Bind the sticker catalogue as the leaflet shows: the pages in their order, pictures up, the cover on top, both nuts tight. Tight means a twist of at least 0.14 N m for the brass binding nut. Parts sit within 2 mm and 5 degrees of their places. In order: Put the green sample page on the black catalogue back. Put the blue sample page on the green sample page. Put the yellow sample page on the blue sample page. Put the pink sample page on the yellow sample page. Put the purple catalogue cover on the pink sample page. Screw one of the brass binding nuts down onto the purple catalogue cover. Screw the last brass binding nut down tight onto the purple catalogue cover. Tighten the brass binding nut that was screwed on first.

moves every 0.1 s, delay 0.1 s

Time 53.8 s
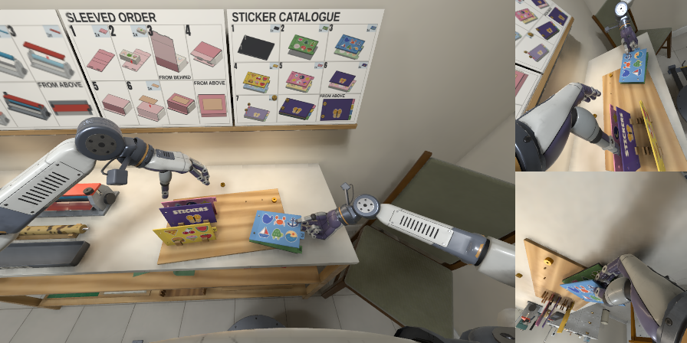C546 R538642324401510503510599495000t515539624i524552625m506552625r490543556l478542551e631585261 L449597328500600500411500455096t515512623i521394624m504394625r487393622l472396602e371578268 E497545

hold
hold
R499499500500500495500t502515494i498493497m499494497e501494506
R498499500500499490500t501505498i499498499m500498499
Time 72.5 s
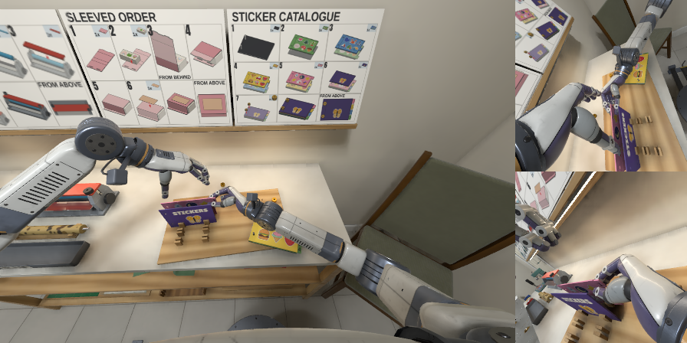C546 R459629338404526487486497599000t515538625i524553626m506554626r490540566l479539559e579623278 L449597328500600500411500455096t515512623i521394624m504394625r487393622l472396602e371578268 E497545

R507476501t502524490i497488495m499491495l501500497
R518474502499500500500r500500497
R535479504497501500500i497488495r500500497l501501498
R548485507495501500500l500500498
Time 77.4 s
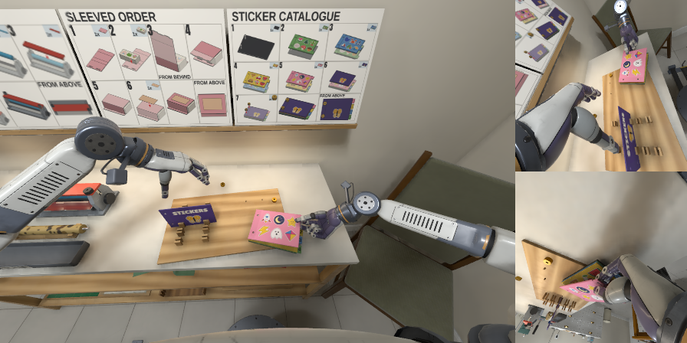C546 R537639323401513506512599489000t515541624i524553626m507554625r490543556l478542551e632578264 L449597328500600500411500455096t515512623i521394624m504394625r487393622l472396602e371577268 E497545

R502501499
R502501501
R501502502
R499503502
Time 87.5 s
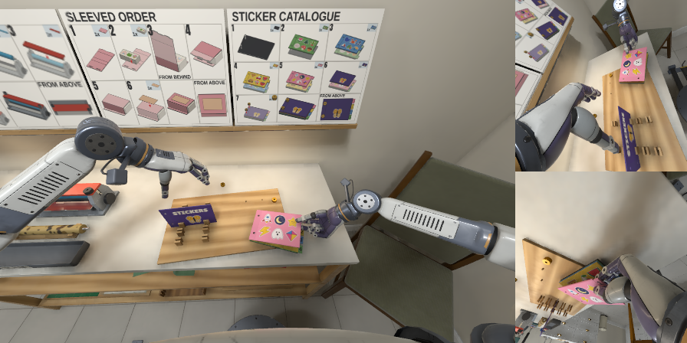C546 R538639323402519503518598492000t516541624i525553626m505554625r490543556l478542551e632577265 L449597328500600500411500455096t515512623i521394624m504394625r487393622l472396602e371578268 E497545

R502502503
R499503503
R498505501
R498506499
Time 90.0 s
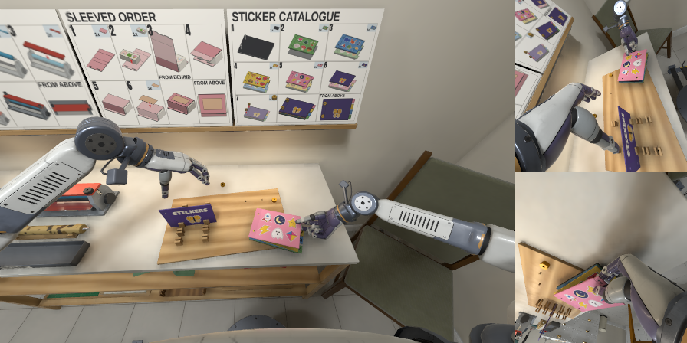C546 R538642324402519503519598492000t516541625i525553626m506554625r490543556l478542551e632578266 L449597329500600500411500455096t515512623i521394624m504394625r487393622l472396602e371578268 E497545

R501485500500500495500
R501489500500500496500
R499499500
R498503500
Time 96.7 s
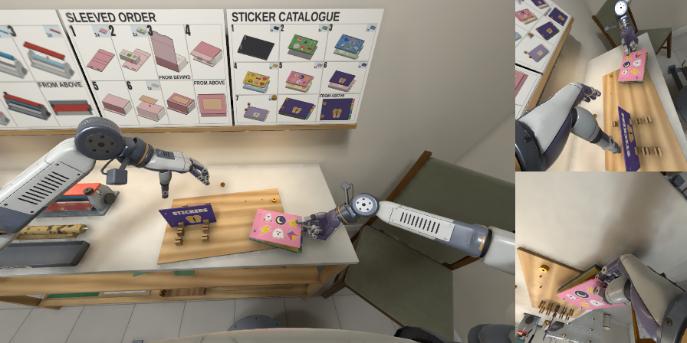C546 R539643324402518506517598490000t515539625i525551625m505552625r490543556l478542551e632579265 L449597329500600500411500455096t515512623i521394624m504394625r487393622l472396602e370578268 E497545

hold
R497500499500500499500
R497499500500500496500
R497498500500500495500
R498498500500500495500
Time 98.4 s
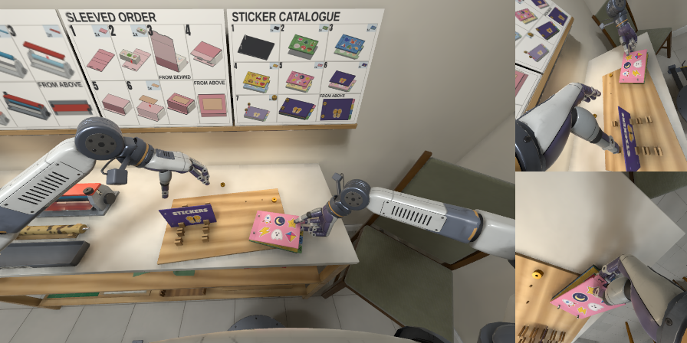C546 R537642323412548504547587488004t515537625i525555626m505557625r490543556l478542551e629576272 L449597328500600500411500455096t515512623i521394624m504394625r487393622l472396602e371578268 E497545

R508502500499498483500t500497500i498505500m501504500r500499505l500498503
R513501498498499484500i498500500m501503501r500499503l501498505
R520503497499499486500r500501505l500499504
R525504497499499488500m500499500r500499505l501499504
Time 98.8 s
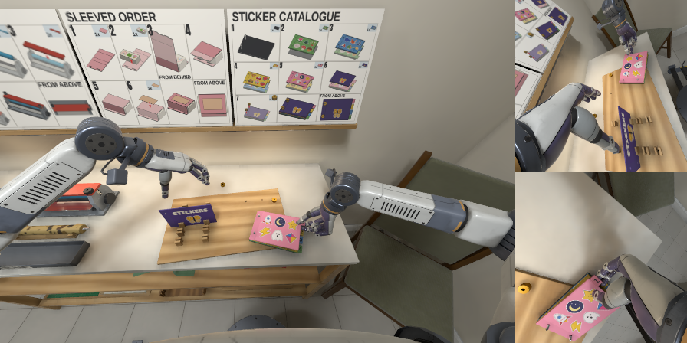C546 R542643323426567501567573487015t515532624i524562626m506562625r490541561l478539556e626576278 L449597328500600500411500455096t515512623i521394624m504394625r487393622l472396602e371578268 E497545

R523501497499499492500r500499505
R516497498r500500502l501500502
R508496499m500499500r500500501l500500501
hold
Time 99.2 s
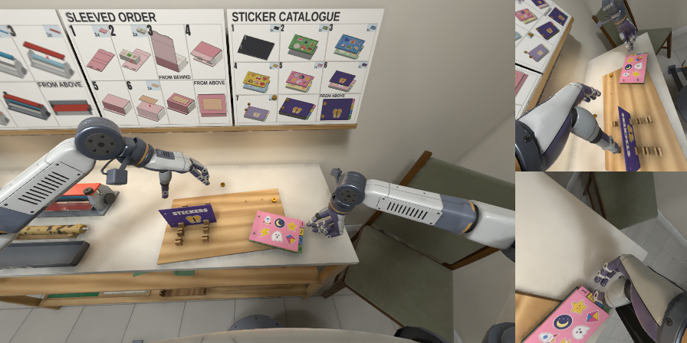C546 R551643322433574500574567488014t515532625i524561626m506561625r490540565l479539559e628574277 L449597328500600500411500455096t515512623i521394624m504394625r487393622l472396602e371578268 E497545

hold
hold
hold
R497495500505497502500
R494489501510494504500
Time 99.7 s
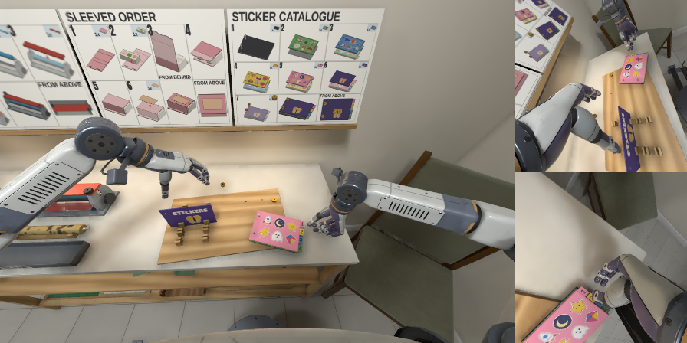C546 R551643322433574500573567488013t515532625i524561626m506561625r490540566l478539559e628574276 L449597328500600500411500455096t515512623i521394624m504394625r487393622l472396602e371578268 E497545

R491484500515490505500
R486480501519487506500
R480480502523485508500
R473482504524484509500
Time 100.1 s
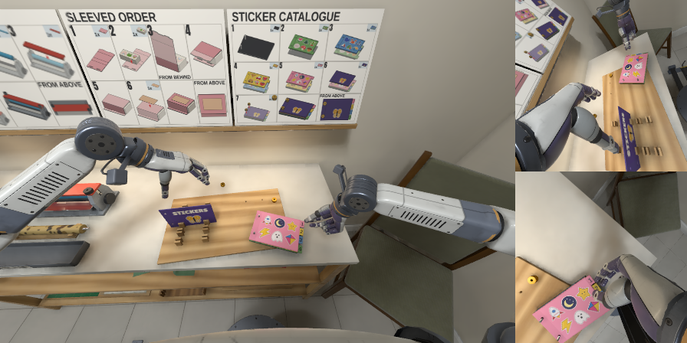C546 R546635323427568506568572516013t515532625i524561626m506561625r490540566l478539559e631571272 L449597329500600500411500455096t515512623i521394624m504394625r487393622l472396602e371578268 E497545

R465486505525484509500
R458490506525483509500e494511506
R453493507525483509500e490517511
R451495507525484509500e486523513
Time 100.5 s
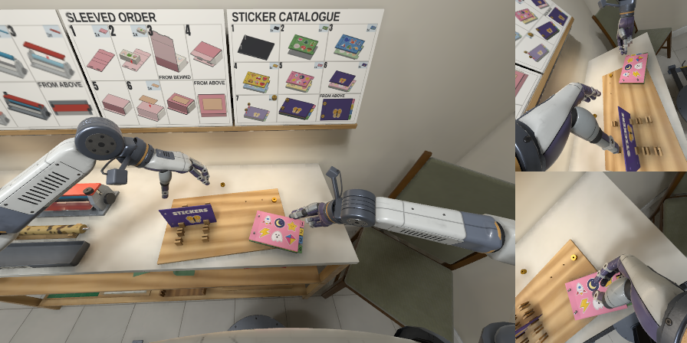C546 R530630325417555509550566556013t515532625i524561626m506561625r490540566l478539559e631574270 L449597329500600500411500455096t515512623i521394624m504394625r487393622l472396602e371578268 E497545

R450496507526484510500e483528513
R451496508525484509500
R451496508525484509500
R450496509525484509500
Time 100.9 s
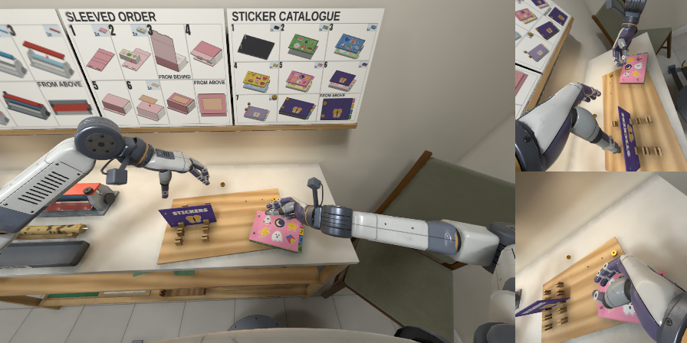C546 R509627328409541505525544586013t515532625i524561626m506561625r490540566l478539559e624584276 L449597328500600500411500455096t515512623i521394624m504394625r487393622l472396602e371578268 E497545

R450496509525484509500
R450496508525484509500
R448500507522486508500e462537508
R447503505517489506500e457535509
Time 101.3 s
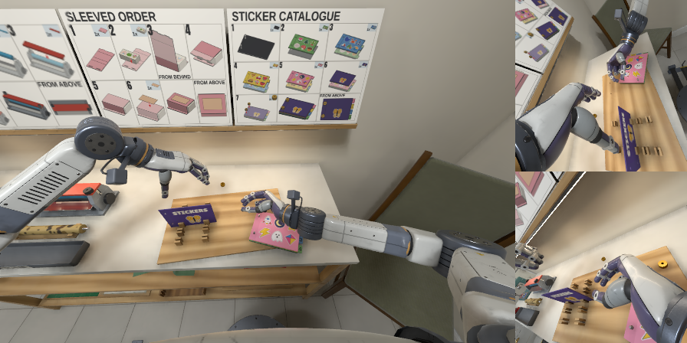C546 R488624331405530495498511599013t515532625i524561626m506561625r490540566l478539559e612599280 L449597328500600500411500455096t515512623i521394624m504394625r487393622l472396602e371577268 E497545

R454505502510494504500e461528507
R463508499e467521504
R472508498e474515503
R478507498e479512502
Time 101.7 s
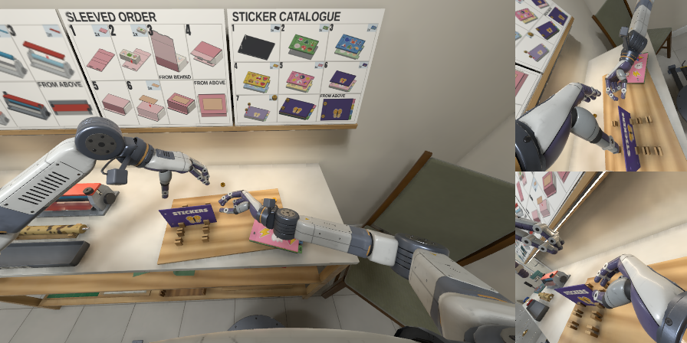C546 R470627331404526491490499599013t515532625i524561626m506561625r490540566l478539559e597611283 L449597328500600500411500455096t515512623i521394624m504394625r487393622l472396602e371578268 E497545

R481506498e482509502
R483505499e484507502
R485504499e486506502
R489503499
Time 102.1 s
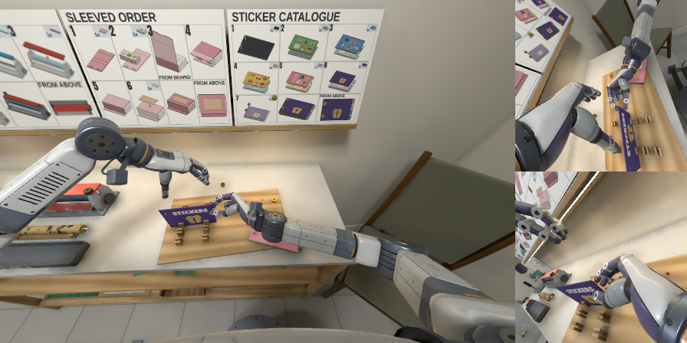C546 R462629331404526491490499600013t515532625i524561626m506561625r490540566l478539559e589615284 L449597328500600500411500455096t515512623i521394624m504394625r487393622l472396602e371578268 E497545

R494502499
hold
hold
hold
Rt500506500i500494500m500496500
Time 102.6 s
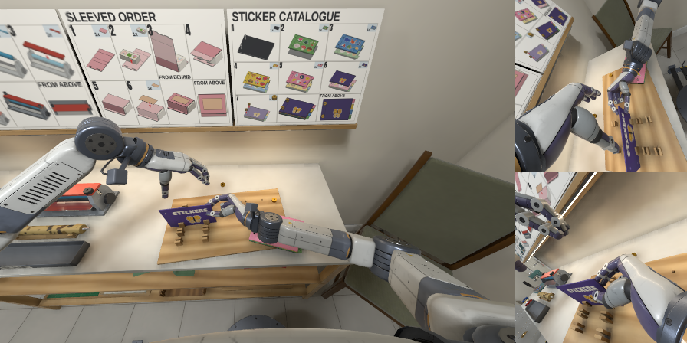C546 R459630331404526491491499600013t515532625i524561626m506561625r490540566l478539559e586616285 L449597328500600500411500455096t515512623i521394624m504394625r487393622l472396602e371578268 E497545

hold
Ri500494500m500495500
Rt500505499i500494499m500495500
Rt500505500i500495500m500495500
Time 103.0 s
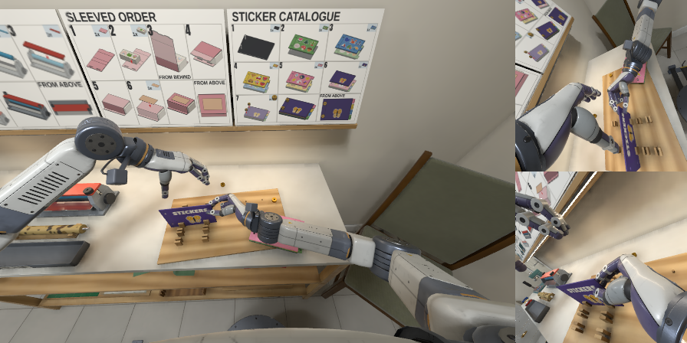C546 R459630331404526491491499600003t515538625i524555626m506556625r490540566l478539559e586616285 L449597328500600500411500455096t515512623i521394624m504394625r487393622l472396602e371578268 E497545

Rt499500500i500499500m500495500
R500497500t500505498i499497499m500499499
R501493500t501513495i498494497m500496497r500500498l500501498
R504486500t503522491i497491496m499493495r500500497l501500497
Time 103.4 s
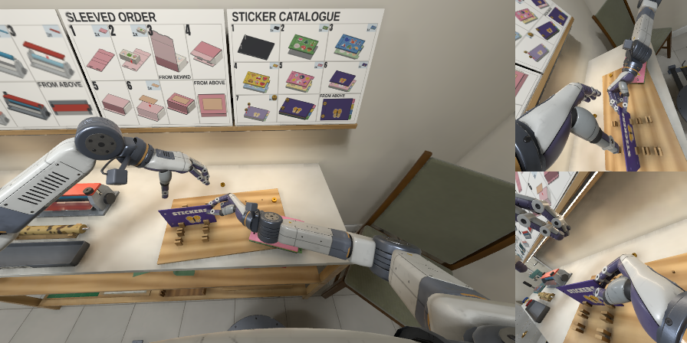C546 R460629331404526491491499600000t515538625i524553626m506554625r490540566l478539559e586616285 L449597328500600500411500455096t515512623i521394624m504394625r487393622l472396602e371578268 E497545

R508478501t503521491i497490495m499491495l501501497
R518475503496501500500t503521491i498489495r500500497l501501497
R533478505489503500500r500500497e533469511
R546485506484504500500t503520492l500500498e542463505
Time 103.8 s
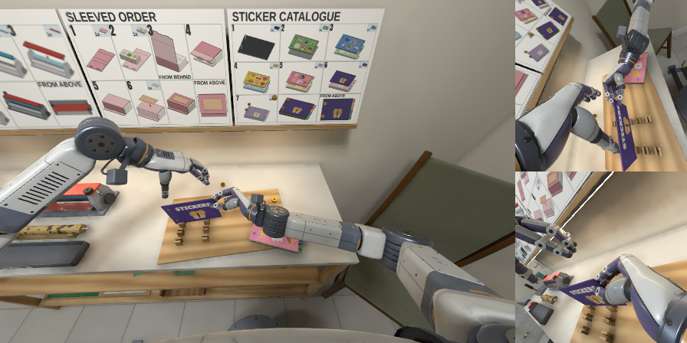C546 R463621331404526491491501600000t515540624i523553625m506553624r490540563l479540556e591610288 L449597328500600500411500455096t515512623i521394624m504394625r487393622l472396602e371578268 E497545

R552492506481505500500r500500497l500500498e544461499
R553496507480505500500e543459495
R553498507480505500500r500501497l500501498e541456492
R552498507480505500500e537453491
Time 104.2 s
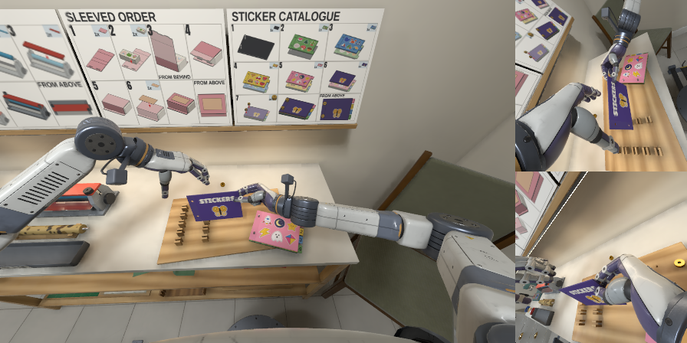C546 R487617334403524492500530595000t515540624i525552625m506553624r490540559l479540553e609594288 L449597328500600500411500455096t515512623i521394624m504394625r487393622l472396602e370578268 E497545

R551499505479505500500e534450490
R547501502478506499500r499501499l500501498
R540503498476507499500
R531505494476506500500
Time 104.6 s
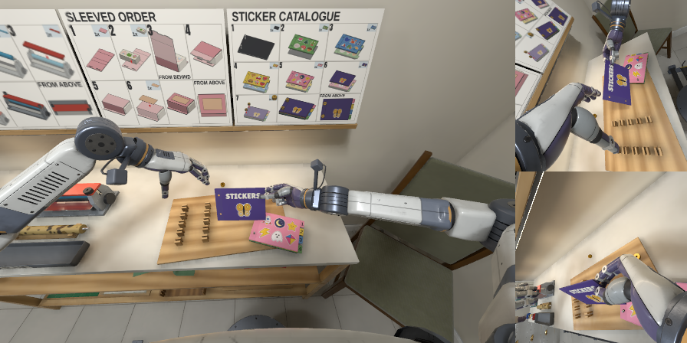C546 R507617335403522494508558581000t515540624i525552625m506553624r490541557l478541551e623575284 L449597328500600500411500455096t515512623i521394624m504394625r487393622l472396602e370578268 E497545

R526507491476506500500r500501499
R524509490476506499500
R525510490475506499500e507479493
R524510491475506500500e506487492
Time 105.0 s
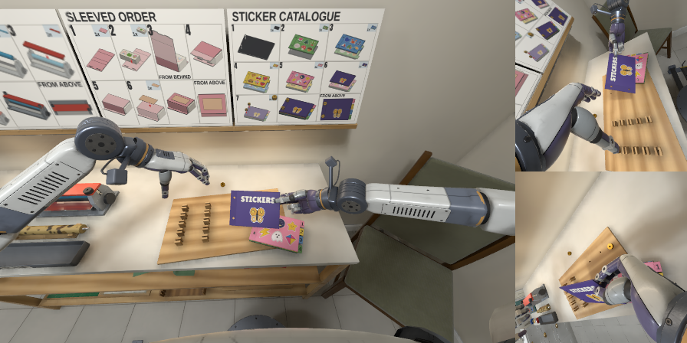C546 R519620332402520497515582555000t515540624i525552625m506553624r490542556l478542551e628562280 L449597328500600500411500455096t515512623i521394624m504394625r487393622l472396602e371578268 E497545

R524511490475506500500e507495489
R524513489475506499500e506500489
R524514490475507499500e506499490
R522514491477506500500
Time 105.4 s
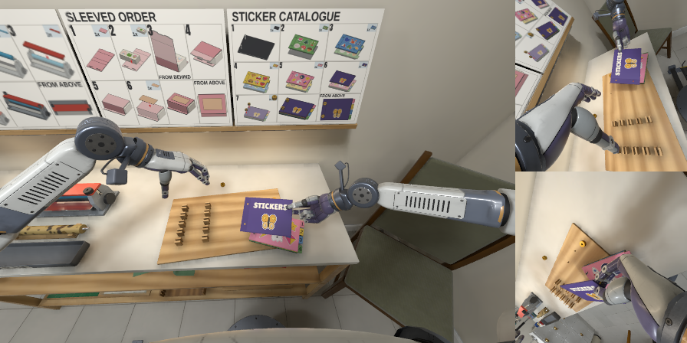C546 R529625327402519499519596520000t515540624i525552625m506553624r490542556l478542551e631559276 L449597328500600500411500455096t515512623i521394624m504394625r487393622l472396602e371578268 E497545

R519513492480505500500
R514512494485504500500
R508513496491502500500
R504510498496501500500
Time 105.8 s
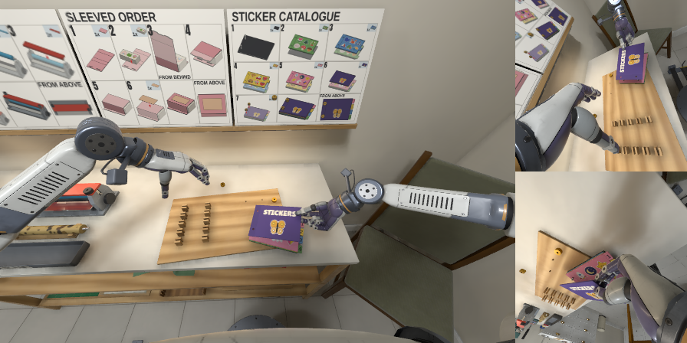C546 R536630324402519501519598493000t515540624i525552625m506553624r490542556l478542551e632559273 L449597328500600500411500455096t515512623i521394624m504394625r487393622l472396602e371578268 E497545

R501505499
hold
hold
hold
R500502500499500501500
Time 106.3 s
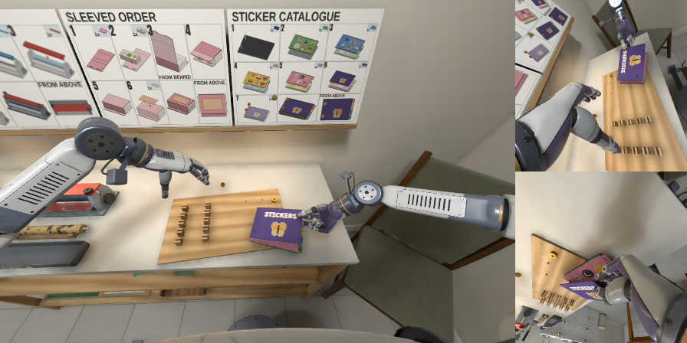C546 R537632324402519501519598491000t515540624i525552625m506553624r490542556l478542551e632560274 L449597328500600500411500455096t515512623i521394624m504394625r487393622l472396602e371578268 E497545

R500505500498501502500
R500506500497501503500t504521491i496489495m500492496r500501500
R499504500498501503500
R499502500499501501500
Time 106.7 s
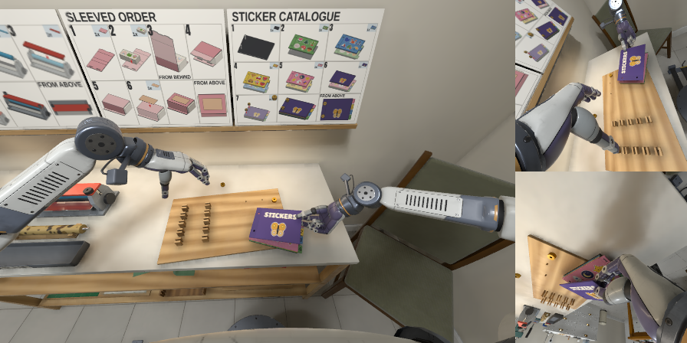C546 R537634324401516502516598488000t515540624i524552625m507553624r490543556l478542551e632562274 L449597328500600500411500455096t515512623i521394624m504394625r487393622l472396602e371578268 E497545

hold
hold
R500502499
R500505499500501500500
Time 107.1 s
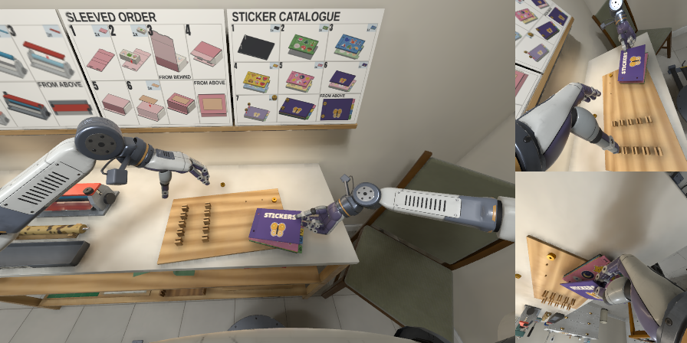C546 R537634324401516503516598488000t515540624i524552625m507553624r490543556l478542551e632562274 L449597328500600500411500455096t515512623i521394624m504394625r487393622l472396602e371578268 E497545

R500506500
R500506500
R500504500
R499502499
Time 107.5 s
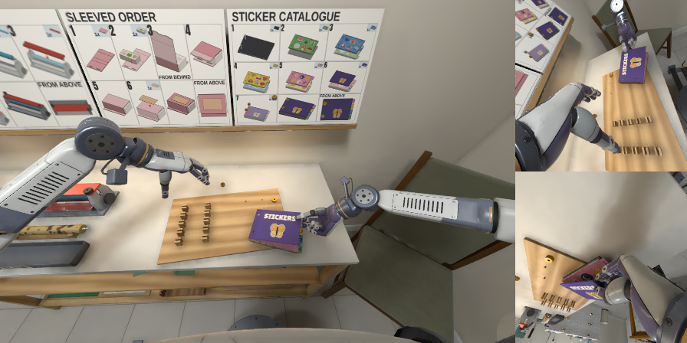C546 R537637324401516503516598488000t515540624i524552625m507553624r490543556l478542551e631563274 L449597328500600500411500455096t515512623i521394624m504394625r487393622l472396602e371578268 E497545

R500501499
R500501498
R502501499
R502501501
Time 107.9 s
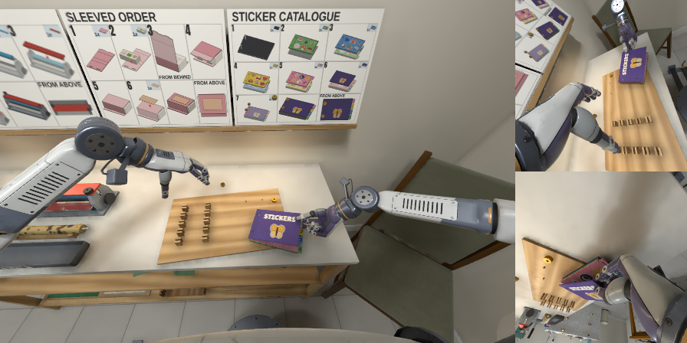C546 R537637323401516503516598488000t515540624i524552625m507553624r490543556l478542551e631563274 L449597328500600500411500455096t515512623i521394624m504394625r487393622l472396602e371578268 E497545

R501502502
R499503502
R499503501
R499503500
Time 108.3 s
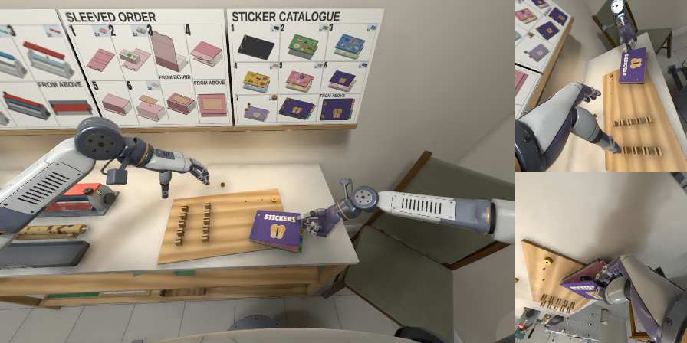C546 R537638324401516503516598488000t515540624i524552625m507553624r490543556l478542551e631564275 L449597328500600500411500455096t515512623i521394624m504394625r487393622l472396602e371578268 E497545

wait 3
Ri497490496
hold
R498500499
hold
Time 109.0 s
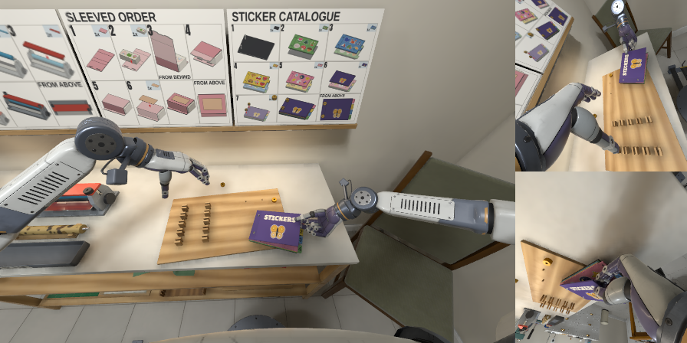C546 R537639324401516503516598488000t515540624i523552625m507553624r490543556l478542551e631564275 L449597328500600500411500455096t515512623i521394624m504394625r487393622l472396602e371578268 E497545

hold
hold
R499500500500499496500t502511496i499495498m499496498
R498500500500499491500t501500500i500499500m500499500
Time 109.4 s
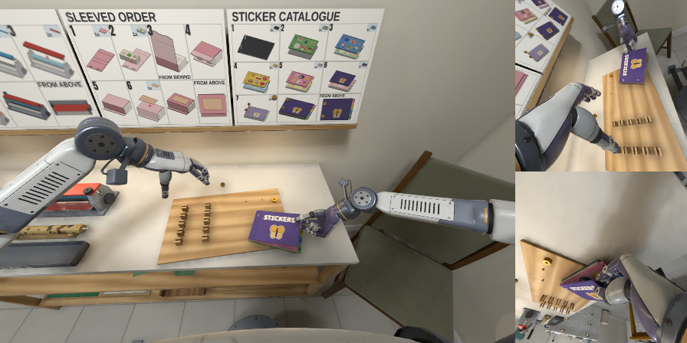C546 R536639324401516503516598488000t515540624i523552625m507553624r490543556l478542551e631564275 L449597328500600500411500455096t515512623i521394624m504394625r487393622l472396602e371578268 E497545

R497500500499498486500t500498500i500502500m500502500
R498502500499498484500t500496500i500504500m500504500e490485519
R500503501499498483500t500494500i500508500m500507500r500499502l500499501
R503504500499498483500t500494500r500500504l501498505
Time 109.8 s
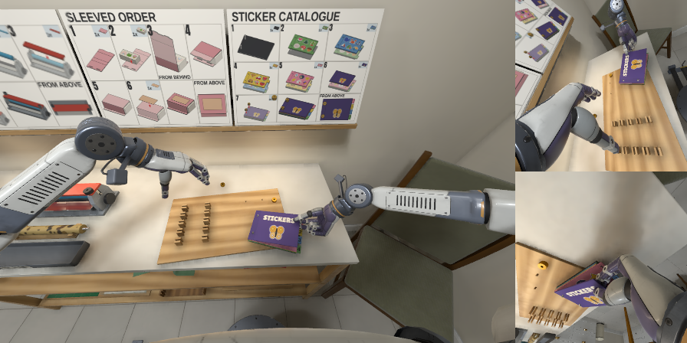C546 R536640324406533501533594487002t515538624i523554625m507556625r490543556l478542551e628559280 L449597328500600500411500455096t515512623i521394624m504394625r487393622l472396602e371578268 E497545

R508503499499498483500t500497500i501504500m499503500r500499504l500499504
R513502499500498484500l501498504
R521504498500499485500r500497504l500499504
R525505497499499488500r500498504l501499504
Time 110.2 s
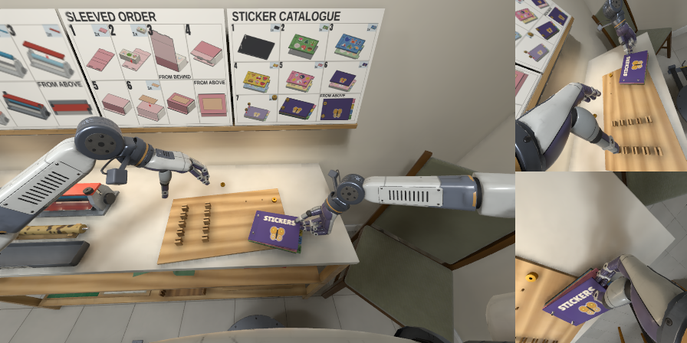C546 R540642323416555498554583488013t515533624i524561625m506561625r490542560l478540555e625554286 L449597328500600500411500455096t515512623i521394624m504394625r487393622l472396602e371577268 E497545

R522501497499499493500r500499504e507500489
R516496498r500500502e509501487
R509496498r500500502l500500501e506501491
hold
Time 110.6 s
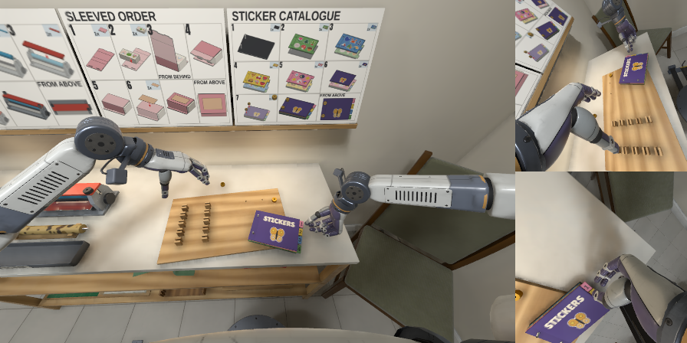C546 R549643322423564496564576488013t515533624i524561625m506561625r490540565l479539559e627554282 L449597328500600500411500455096t515512623i521394624m504394625r487393622l472396602e371577268 E497546

hold
hold
hold
hold
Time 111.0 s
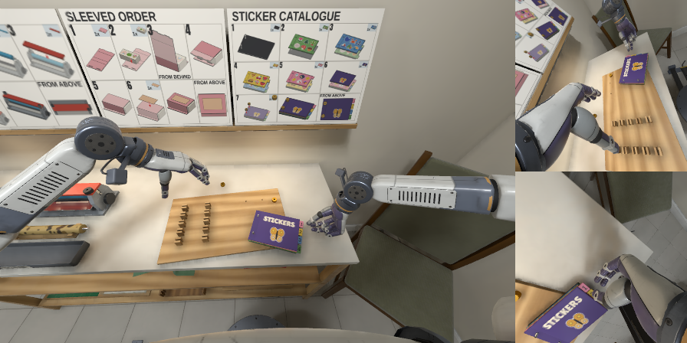C546 R550642322423564496564576488013t515533624i524561625m506561625r490540566l479539559e628554281 L449597328500600500411500455096t515512623i521394624m504394625r487393622l472396602e371577268 E497545

Li501500500r500508501l500501501
Li502500500m501500500r500538496l502520507
Lm502500500r502563471l505552499
Li502500500r502555450l507563472
Lr502529451l505543452
